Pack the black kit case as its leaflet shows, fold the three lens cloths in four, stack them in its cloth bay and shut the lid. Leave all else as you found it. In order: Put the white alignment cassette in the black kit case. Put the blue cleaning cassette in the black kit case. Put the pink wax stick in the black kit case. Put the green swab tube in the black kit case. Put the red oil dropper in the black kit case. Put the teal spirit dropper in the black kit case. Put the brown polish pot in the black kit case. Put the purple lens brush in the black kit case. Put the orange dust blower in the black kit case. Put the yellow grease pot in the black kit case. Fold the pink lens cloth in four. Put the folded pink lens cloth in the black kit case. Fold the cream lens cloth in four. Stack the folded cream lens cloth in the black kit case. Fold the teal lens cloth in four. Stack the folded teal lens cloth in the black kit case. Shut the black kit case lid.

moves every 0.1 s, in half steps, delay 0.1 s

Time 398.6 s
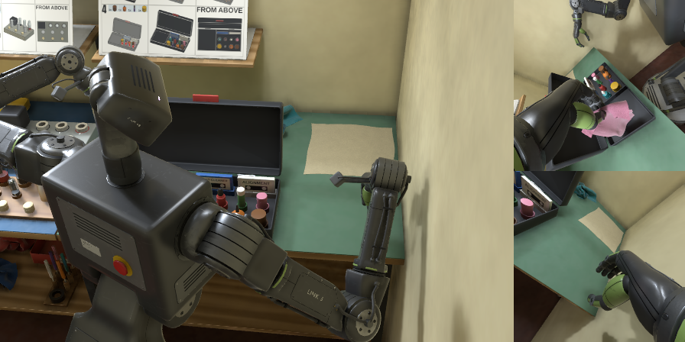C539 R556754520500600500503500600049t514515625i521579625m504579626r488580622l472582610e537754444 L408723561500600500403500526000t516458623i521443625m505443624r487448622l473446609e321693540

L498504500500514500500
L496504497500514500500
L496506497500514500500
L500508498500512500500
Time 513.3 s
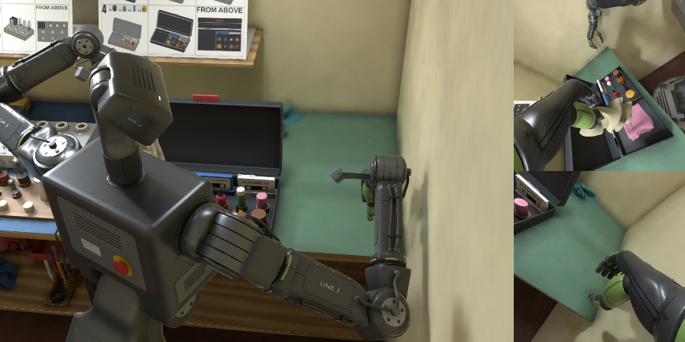C539 R556755524500600500503500600047t514516625i521578626m504578626r487579622l472581610e548740434 L421711564501600500401501513000t515456623i521443626m503445624r487449622l472447610e331695555

L434502508
L436502506
L440504507
L446508506
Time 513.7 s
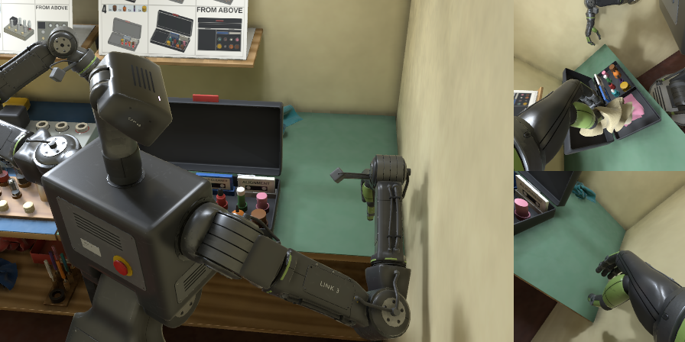C539 R556755524500600500503500600047t514516625i521578626m504578626r487579622l472581610e548740434 L406712565500600500401500513000t515456623i521443626m503445624r487449622l472447610e322697544

L453512505e486514463
L461514504
L467518503
L473522502
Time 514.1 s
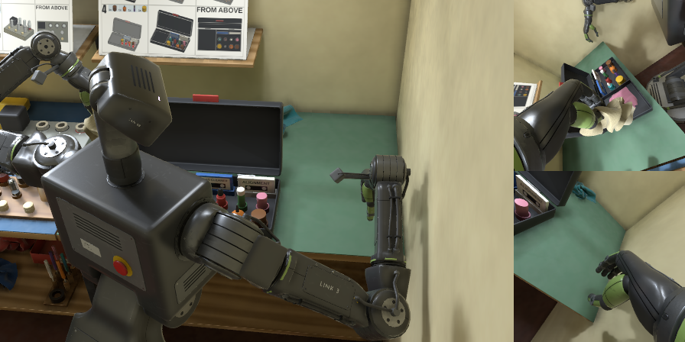C539 R556755524500600500503500600047t514516625i521578626m504578626r487579622l472581610e548740434 L396715567500600500401500513000t515456623i521443626m503445624r487449622l472447610e318700535

L477522502
L484524501
L490526500
L496528499
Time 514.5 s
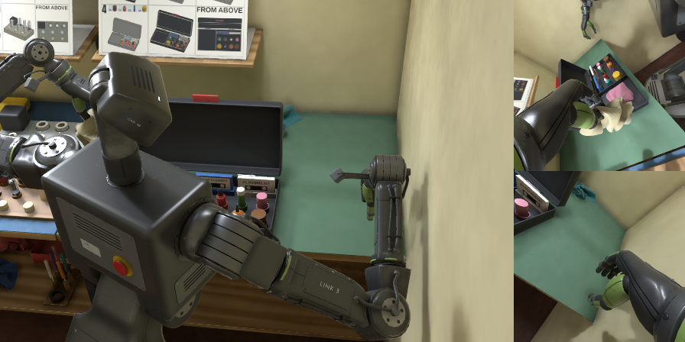C539 R556754524500600500503500600047t514516625i521578626m504578626r487579622l472581610e548740434 L391720568500600500401500513000t515456623i521443626m503445624r487449622l472447610e316701529

L500528498
L502528498
L502526498
L502522498
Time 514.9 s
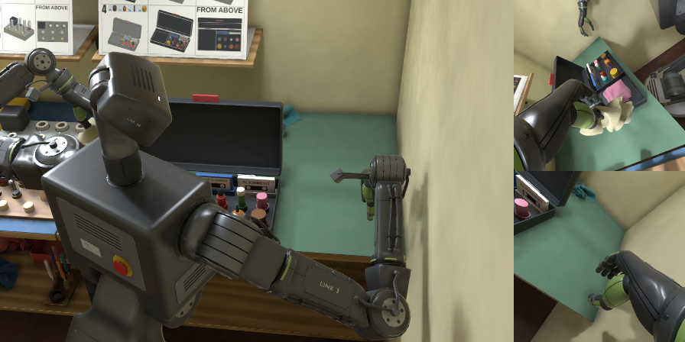C539 R556754524500600500503500600047t514516625i521578626m504578626r487579622l472581610e548740434 L390727568500600500401500513000t515456623i521443626m503445624r487449622l472447610e315701527

L502518498
L502512498
L502506498
hold
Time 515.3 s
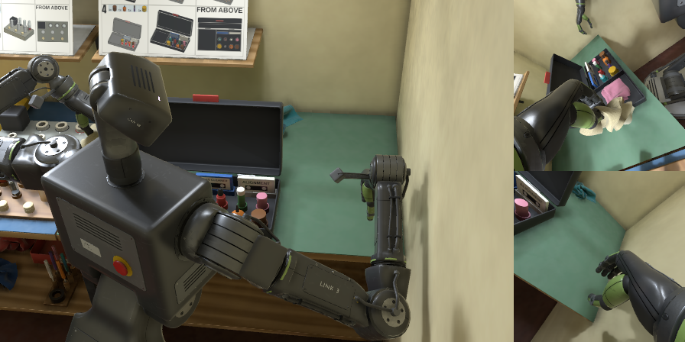C539 R556754524500600500503500600047t514516625i521578626m504578626r487579622l472581610e548740434 L391731567500600500401500513000t515456623i521443626m503445624r487449622l472447610e315701525

L500500500
hold
hold
hold
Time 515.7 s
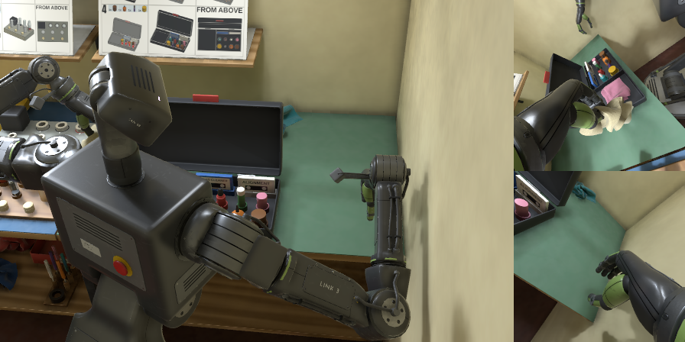C539 R556754524500600500503500600047t514516625i521578626m504578626r487579622l472581610e548740434 L391732568500600500401500513000t515456623i521443626m503445624r487449622l472447610e315701525

hold
L502498498
hold
L502498498
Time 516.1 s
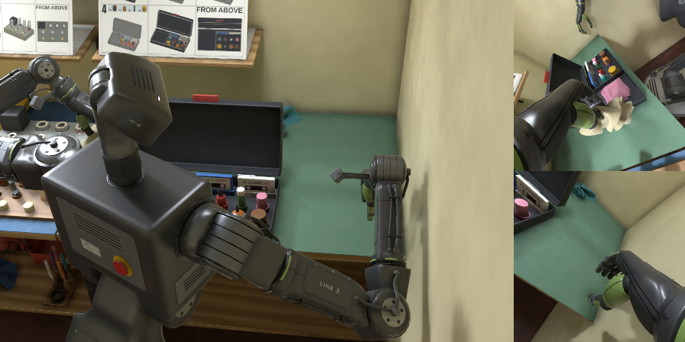C539 R556754524500600500503500600047t514516625i521578626m504578626r487579622l472581610e548740434 L391731568500600500401500513000t515456623i521443626m503445624r487449622l472447610e315701525

hold
hold
hold
L505500497
L509500497
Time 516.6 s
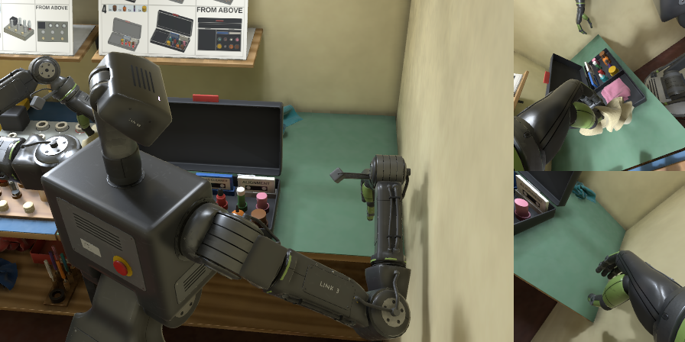C539 R556754524500600500503500600047t514516625i521578626m504578626r487579622l472581610e548740434 L391731567500600500401500513000t515456623i521443626m503445624r487449622l472447610e315701526

L515502496
L519504495
L525506494
L529506495
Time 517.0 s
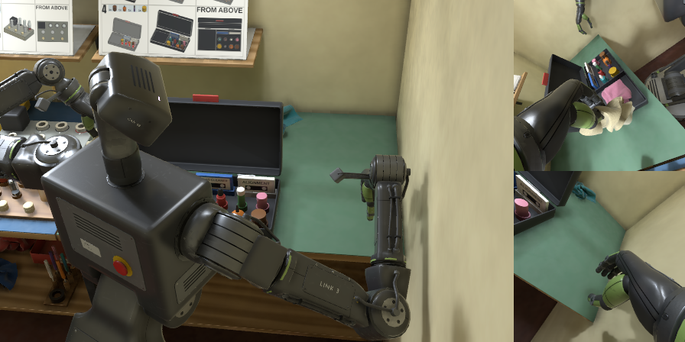C539 R556754524500600500503500600047t514516625i521578626m504578626r487579622l472581610e548740434 L395732567500600500401500513000t515456623i521443626m503445624r487449622l472447610e315700527

L529508495
L529508495
L529508495
L529508495
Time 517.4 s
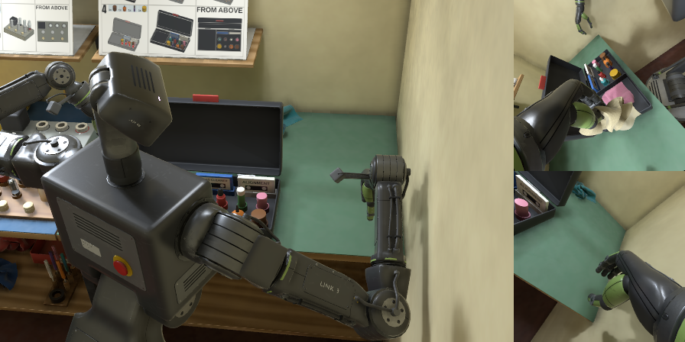C539 R556754524500600500503500600047t514516625i521578626m504578626r487579622l472581610e548740434 L401734566500600500401500513000t515456623i521443626m503445624r487449622l472447610e317699531

L529510495
L529510495
L527508494
L527508494
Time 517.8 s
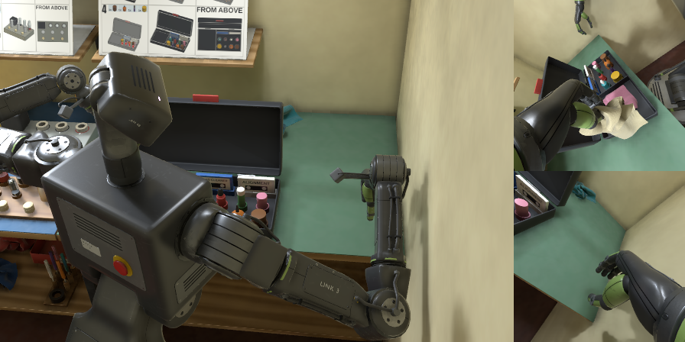C539 R556755524500600500503500600047t514516625i521578626m504578626r487579622l472581610e548740434 L407737565500600500401500513000t515456623i521443626m503445624r487449622l472447610e319698536

L527510494
L527514494
L527514496
L525516496
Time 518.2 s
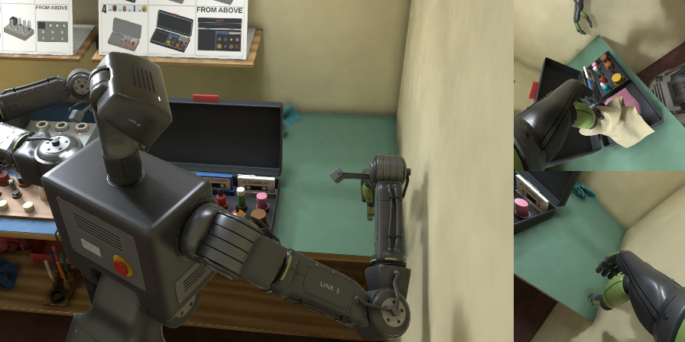C539 R556755524500600500503500600047t514516625i521578626m504578626r487579622l472581610e548740434 L413740564500600500401500513000t515456623i521443626m503445624r487449622l472447610e321698541

L525516494
L525516494
L525516494
L523514496
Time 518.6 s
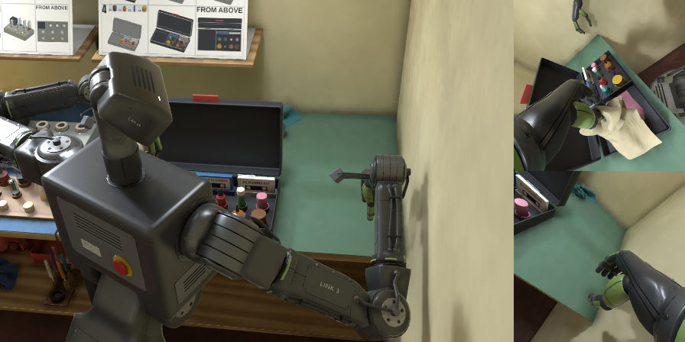C539 R556755524500600500503500600047t514516625i521578626m504578626r487579622l472581610e548740434 L419744563500600500401500513000t515456623i521443626m503445624r487449622l472447610e324698546

L521512495
L519512495
L513508496
L509504497
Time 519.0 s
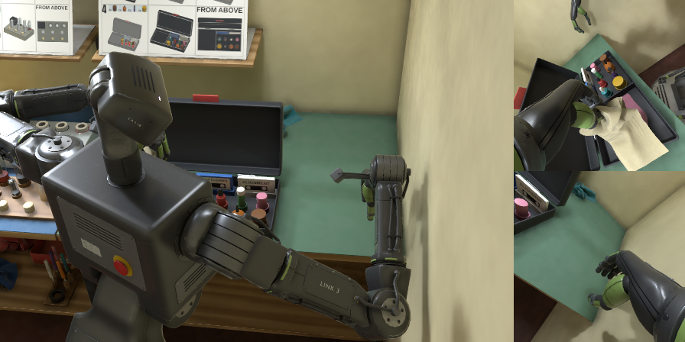C539 R556755524500600500503500600047t514516625i521578626m504578626r487579622l472581610e548740434 L423747563500600500401500513000t515456623i521443626m503445624r487449622l472447610e327698551

hold
hold
hold
hold
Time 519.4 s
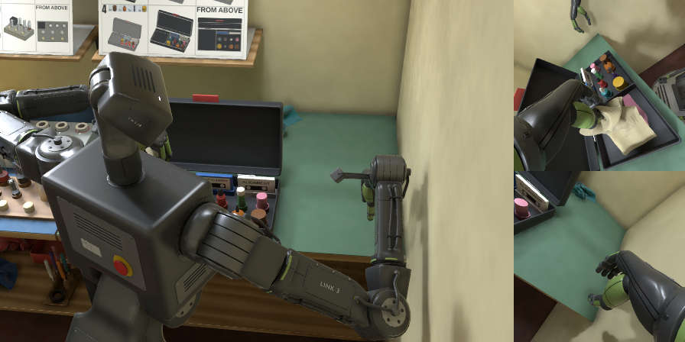C539 R556755524500600500503500600047t514516625i521578626m504578626r487579622l472581610e548740434 L424747563500600500401500513000t515456623i521443626m503445624r487449622l472447610e328698552

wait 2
L502500498
L506500499
L511502498
L515504496
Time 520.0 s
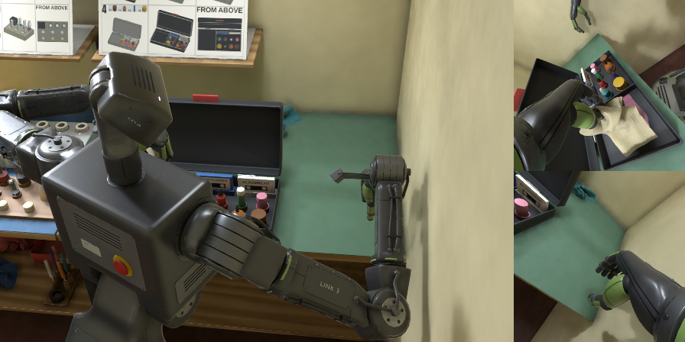C539 R556755524500600500503500600047t514516625i521578626m504578626r487579622l472581610e548740434 L425747563500600500401500513000t515456623i521443626m503445624r487449622l472447610e328698552

L521508495500502500500
L523508494
L525508494
L523508494
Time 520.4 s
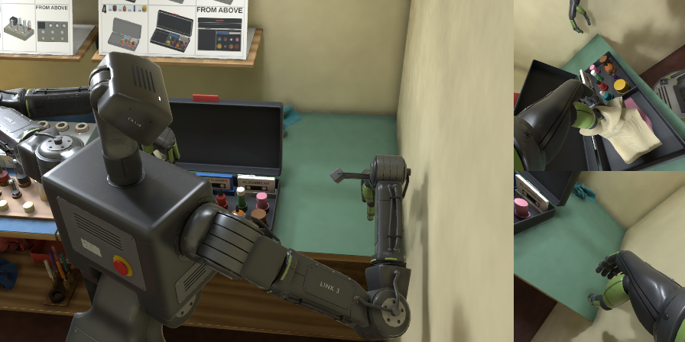C539 R556755524500600500503500600047t514516625i521578626m504578626r487579622l472581610e548740434 L430749562500600500401500514000t515456623i521443626m503445624r487449622l472447610e332698556

L523508496
L521510495
L515512494e514498514
L509516495e508498511
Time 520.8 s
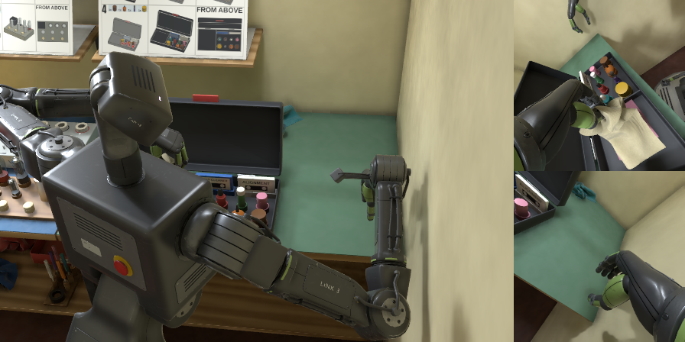C539 R556755524500600500503500600047t514516625i521578626m504578626r487579622l472581610e548740434 L435752561500600500401500514000t515456623i521443626m503445624r487449622l472447610e336699561

L505518497e505500505
L500518498
L494516497
L490518498
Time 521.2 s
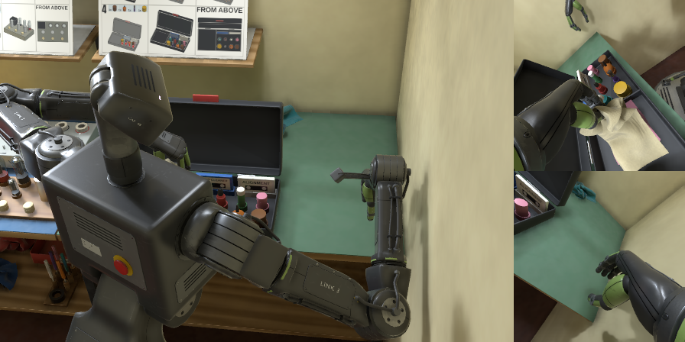C539 R556755524500600500503500600047t514516625i521578626m504578626r487579622l472581610e548739434 L436756561500600500401500514000t515456623i521443626m503445624r487449622l472447610e338699562

L488516500
L486516500
L484516499
L482514499
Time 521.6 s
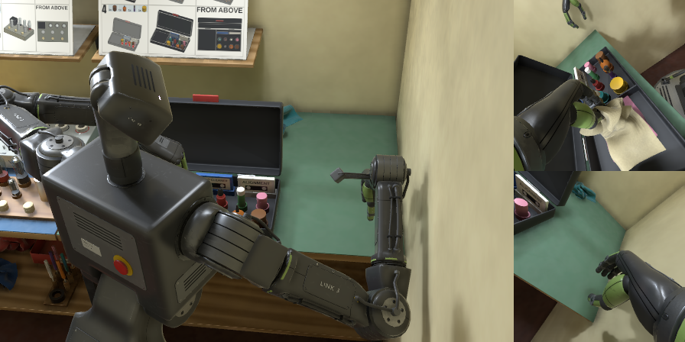C539 R556755524500600500503500600047t514516625i521578626m504578626r487579622l472581610e548739434 L433760561500600500401500514000t515456623i521443626m503445624r487449622l472447610e336700561

L482512499
L482510499
L480510501
L480512501
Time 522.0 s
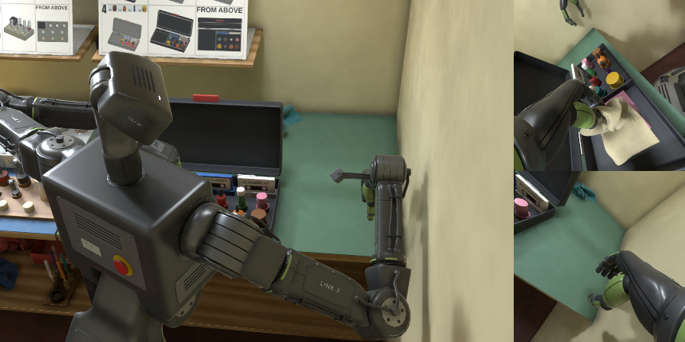C539 R556755524500600500503500600047t514516625i521578626m504578626r487579622l472581610e548739434 L429763561500600500401500514000t515456623i521443626m503445624r487449622l472447610e333700558

L480512501
L482510499
L484508499
L486508500
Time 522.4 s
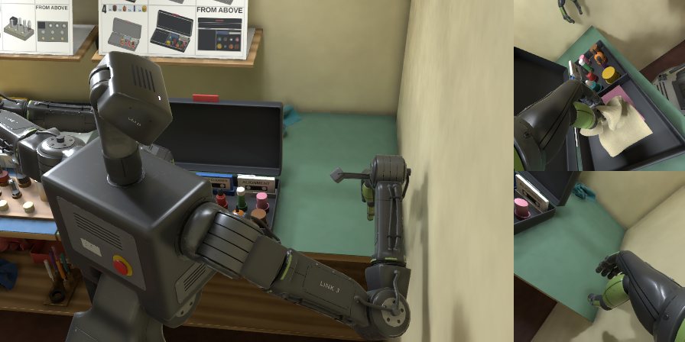C539 R556755524500600500503500600047t514516625i521578626m504578626r487579622l472581610e548739434 L425766562500600500401500514000t515456623i521443626m503445624r487449622l472447610e330700555

L488506500
hold
hold
L498498498
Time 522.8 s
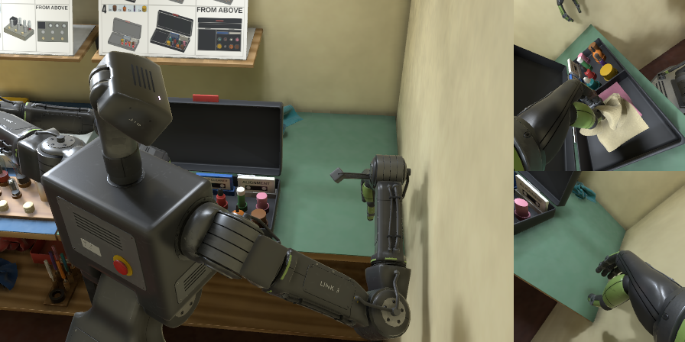C539 R556755524500600500503500600047t514516625i521578626m504578626r487579622l472581610e548739434 L423767562500600500401500514000t515456623i521443626m503445624r487449622l472447610e329700553

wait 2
L500500500t503481491i499514494m501505498
L500502500t504474486i499518492m501507497
L500504498t504473485i499519492m501508497
L499506496t504473485i498519492
L498510498
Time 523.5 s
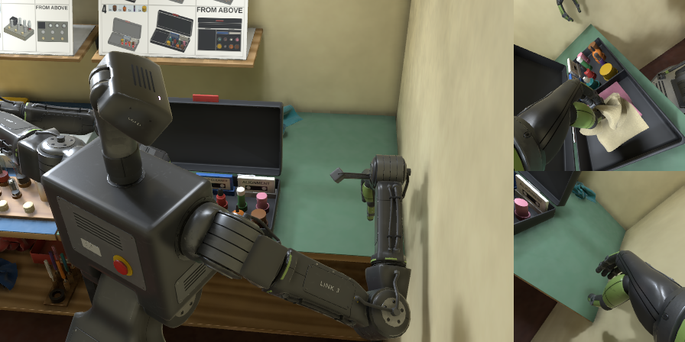C539 R556755524500600500503500600047t514516625i521578626m504578626r487579622l472581610e548739434 L423768562500600500401500514000t516455622i524444625m504445624r487449622l472447610e329700553

L498510498500498500500r500501500
L498508498t503482491i495513494m500506497r500499500l500499500
L496504497t501499499i496504498m500500499r500494500l500495500
L494502499t500511502i497497500m500496500r500493499l501494500
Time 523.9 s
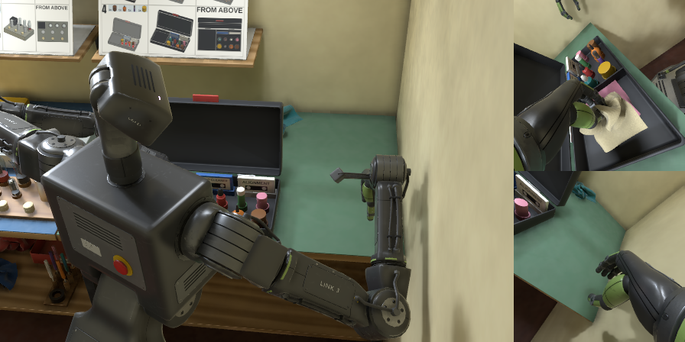C539 R556755524500600500503500600047t514516625i521578626m504578626r487579622l472581610e548739434 L423770562500600500401500513000t515454622i525445625m504445625r487449622l472447610e329700554

L492500501t500514503i498494500m501494501r500492500l500492500
L490498500t501518503i497491500m500491501r500491500
L490496500t500510501i498493500m500494500l500493500
L490496498t500507500i499494500m500494500r500493500l501492500
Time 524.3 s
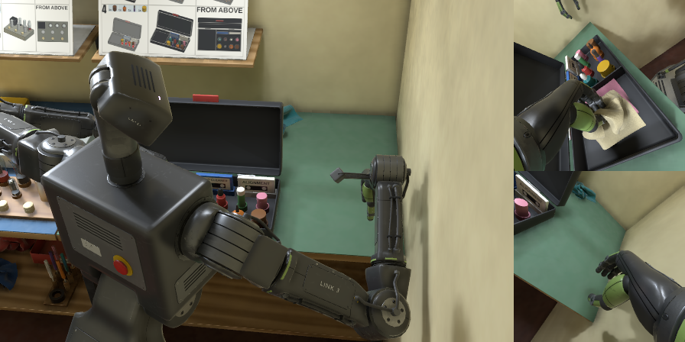C539 R556755524500600500503500600047t514516625i521578626m504578626r487579622l472581610e548739434 L422770562500600500401500513013t515467624i522439625m504439625r487440621l472439610e328700552

L492496499i500496500m500496500r500495500l500492500
L492496499t500505500i501494500m500495500r500494500l500493500
L492494501m500495500r500495500l500495500
L492494501t500506500i500494500m500494500r500494500l500495500
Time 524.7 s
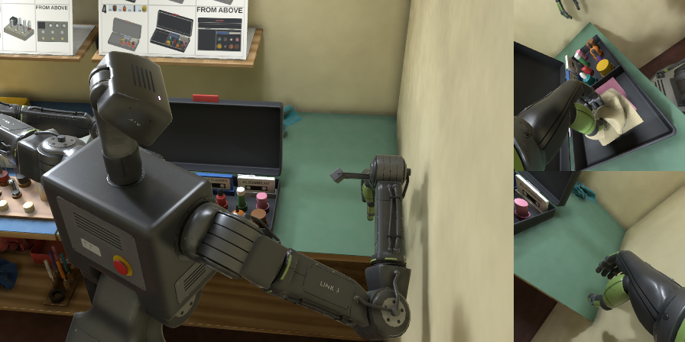C539 R556755524500600500503500600047t514516625i521578626m504578626r487579622l472581610e548739434 L420770562500600500401500513027t515474624i521432625m504432625r487432621l472430610e327699551

L492494501t500505500i500495500m500495500r500495500l500495500
L492492499t500505500i500495500m500495500r500495500l500495500
L492490499t500505500i500495500m500495500r500495500l500495500
L494484499
